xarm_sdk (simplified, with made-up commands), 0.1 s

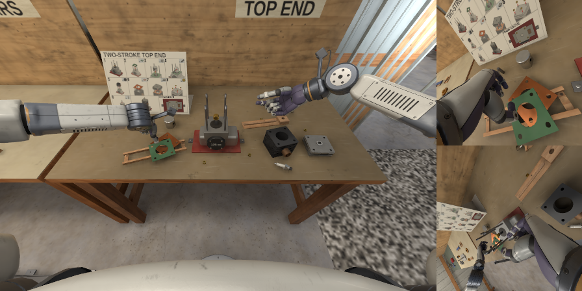R 594 -146 246, 3 99 -12, 48 -12 -87, 16, tips 15 25 125, 15 68 125, 6 43 74, -10 40 66, -21 39 60. L 596 272 60, 1 1 -100, -90 -43 -1, 21, tips 16 -22 106, 17 -72 107, 6 -43 74, -10 -41 66, -22 -39 60. Base. Head 0 50. Camera 127 0 565, 64 0 -77, 0 -100 0
right.set_servo_cartesian([594.2, -146.1, 245.8, -97.9, -28.3, 2.2])
right.set_gripper_position(137)
right.move_thumb(14.6, 24.9, 124.7)
right.move_index(15.2, 67.6, 125.2)
right.move_middle(6.4, 43.2, 74.4)
right.move_ring(-9.9, 40.3, 66.2)
right.move_little(-21.1, 39.0, 59.5)
left.set_servo_cartesian([595.9, 272.0, 59.9, -179.5, 0.2, -64.6])
left.set_gripper_position(186)
left.move_thumb(16.4, -21.5, 106.2)
left.move_index(16.7, -71.8, 107.5)
left.move_middle(6.3, -43.2, 74.3)
left.move_ring(-10.0, -40.6, 65.9)
left.move_little(-21.6, -39.2, 59.7)
base.move(0.0, 0.0, 0.0)
head.move(0.0, 50.4)

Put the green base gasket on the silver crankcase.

right.set_servo_cartesian([596.7, -132.1, 234.8, -93.1, -16.2, -6.1])
right.move_thumb(14.7, 24.9, 124.7)
right.move_index(15.1, 67.9, 125.6)
right.move_ring(-10.0, 40.4, 66.0)
right.move_little(-21.2, 38.9, 58.7)
left.set_servo_cartesian([595.8, 271.8, 60.4, -179.5, 0.2, -64.6])
left.set_gripper_position(184)
left.move_thumb(16.5, -22.2, 106.2)
left.move_index(16.1, -72.0, 107.7)
left.move_middle(6.3, -43.2, 73.6)
left.move_ring(-10.4, -40.6, 65.0)
left.move_little(-21.3, -39.2, 59.9)
head.move(-0.1, 50.4)
